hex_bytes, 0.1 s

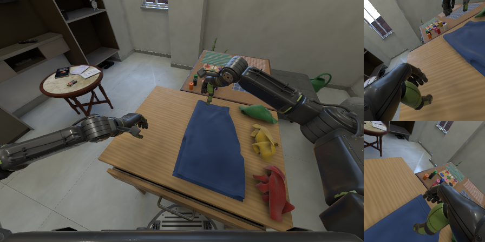R 116 418 504, -13 99 -2, -14 0 99, 70, tips 15 4 124, 21 89 125, 4 89 125, -12 90 122, -27 89 109. L -173 485 346, 17 98 10, -21 13 -97, 33, tips 15 -23 124, 21 -71 126, 4 -71 126, -13 -71 121, -28 -73 109. Base. Head 0 50. Camera 1335, 0 77 64, 100 0 0

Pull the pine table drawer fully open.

80A80C80B8008008004478008008008008008008008008008008008008008008008008008008027FB7E9A86800800800800800800800800800800800800800800800800800800800800
